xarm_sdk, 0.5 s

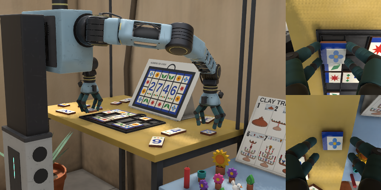R 524 -375 47, 0 0 -100, 6 -100 0, 62, tips 19 -39 131, 19 39 131, -19 39 131, -19 -38 131. L 297 176 48, 0 0 -100, 100 1 0, 45, tips 19 30 131, 19 -31 131, -19 -30 131, -19 31 131. Base. Camera -664 -1268 442, 66 73 -19, 74 -67 1
right.set_servo_cartesian([524.4, -374.7, 46.6, 179.8, -0.1, 3.3])
right.set_gripper_position(470)
right.move_thumb(18.5, -38.9, 130.6)
right.move_index(18.6, 39.1, 130.8)
right.move_middle(-18.6, 38.8, 130.7)
right.move_ring(-18.6, -38.4, 130.8)
left.set_servo_cartesian([296.8, 175.7, 47.9, 179.9, 0.0, 90.7])
left.set_gripper_position(341)
left.move_thumb(18.8, 30.1, 130.5)
left.move_index(18.6, -30.9, 130.8)
left.move_middle(-18.6, -30.4, 130.7)
left.move_ring(-18.6, 30.7, 130.9)
base.move(0.0, 0.0, 0.0)

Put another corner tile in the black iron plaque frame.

right.set_servo_cartesian([524.5, -374.6, 46.6, 179.7, -0.1, 3.3])
right.set_gripper_position(471)
right.move_thumb(18.5, -39.3, 130.6)
right.move_index(18.6, 38.9, 130.8)
right.move_middle(-18.6, 38.7, 130.8)
left.set_servo_cartesian([297.1, 177.2, 28.2, 180.0, 0.0, 90.7])
left.set_gripper_position(227)
left.move_thumb(18.8, 19.9, 128.8)
left.move_index(18.6, -15.2, 127.3)
left.move_middle(-18.6, -14.6, 127.2)
left.move_ring(-18.6, 16.4, 128.1)
base.move(-0.2, -0.2, 0.0)
